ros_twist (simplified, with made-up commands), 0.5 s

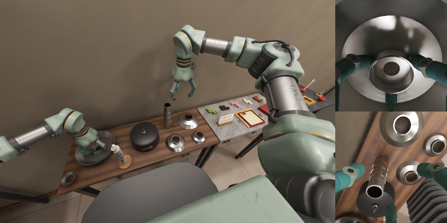R 530 -230 253, 0 0 -100, -100 0 0, 79, tips 0 -48 147, 41 24 147, -41 24 147. L 496 263 22, 0 0 -100, 100 -1 0, 60, tips 0 38 147, 32 -19 147, -33 -19 147. Base. Camera 104 -24 606, 66 -21 -72, -30 -95 0

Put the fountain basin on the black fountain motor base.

right_twist: {linear: {x: 0.000, y: 0.000, z: 0.000}, angular: {x: 0.00, y: 0.00, z: 0.00}}
right_gripper: {position: 0.070}
right_thumb: {thumb_x: 0.000, thumb_y: 0.010, thumb_z: 0.000}
right_index: {index_x: -0.008, index_y: -0.005, index_z: 0.000}
right_middle: {middle_x: 0.008, middle_y: -0.005, middle_z: 0.000}
left_twist: {linear: {x: 0.002, y: -0.002, z: 0.047}, angular: {x: 0.00, y: 0.00, z: 0.00}}
left_gripper: {position: 0.041}
left_thumb: {thumb_x: 0.000, thumb_y: -0.039, thumb_z: -0.012}
left_index: {index_x: -0.043, index_y: 0.026, index_z: -0.020}
left_middle: {middle_x: 0.048, middle_y: 0.028, middle_z: -0.021}
cmd_vel: {linear: {x: 0.000, y: 0.000}, angular: {z: 0.000}}
